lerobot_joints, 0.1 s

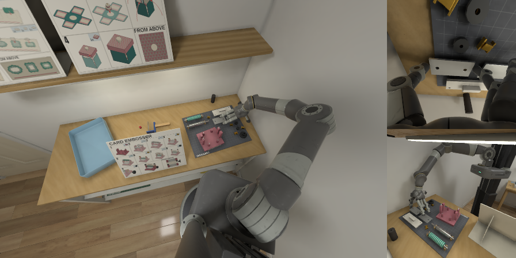R joints 26 81 44 79 -72 36 -104, 733 85 33, 21 22 -95, -67 74 3, 104, tips 0 -65 176, 30 124 157, 0 62 178, -30 125 157. Torso joints 925. Base. Head 20 61. Camera 2 180 977, 46 17 -87, 35 -94 0
{"j1.pos": 26.3, "j2.pos": 80.7, "j3.pos": 44.4, "j4.pos": 79.3, "j5.pos": -72.4, "j6.pos": 35.7, "j7.pos": -103.6, "grip.pos": 68, "thumb_x.pos": 0.0, "thumb_y.pos": -65.3, "thumb_z.pos": 176.3, "index_x.pos": 30.3, "index_y.pos": 124.2, "index_z.pos": 157.2, "middle_x.pos": 0.0, "middle_y.pos": 61.8, "middle_z.pos": 178.3, "ring_x.pos": -30.3, "ring_y.pos": 124.6, "ring_z.pos": 156.9, "t1.pos": 925.1, "forward.pos": 0.0, "left.pos": 0.0, "turn_left.pos": 0.0, "pan.pos": 20.2, "tilt.pos": 60.6}

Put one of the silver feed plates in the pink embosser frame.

{"j1.pos": 26.2, "j2.pos": 81.0, "j3.pos": 44.1, "j4.pos": 79.2, "j5.pos": -72.6, "j6.pos": 35.2, "j7.pos": -103.2, "grip.pos": 66, "thumb_x.pos": 0.0, "thumb_y.pos": -65.5, "thumb_z.pos": 176.3, "index_x.pos": 30.3, "index_y.pos": 124.4, "index_z.pos": 157.0, "middle_x.pos": 0.0, "middle_y.pos": 59.8, "middle_z.pos": 178.3, "ring_x.pos": -30.3, "ring_y.pos": 125.1, "ring_z.pos": 156.7, "t1.pos": 925.1, "forward.pos": 0.0, "left.pos": 0.0, "turn_left.pos": 0.0, "pan.pos": 20.2, "tilt.pos": 60.6}
